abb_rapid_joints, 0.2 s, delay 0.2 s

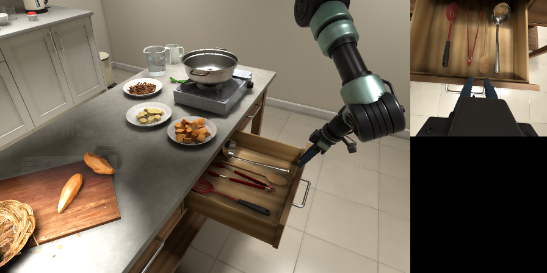R joints 143 -65 32 123 58 -65 -93, -5 53 160, 0 -40 -92, -100 1 0, 26. Torso joints 708. Camera 809 82 813, -71 -37 -60, -46 89 0
MoveAbsJ [143.4,-64.8,32.2,123.0,58.0,-64.8,-93.4], vmax, fine, tool0;
g_MoveTo 25.6;
Set_torso [708.1];

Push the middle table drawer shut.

MoveAbsJ [148.3,-62.0,33.9,111.2,54.0,-61.9,-104.8], vmax, fine, tool0;
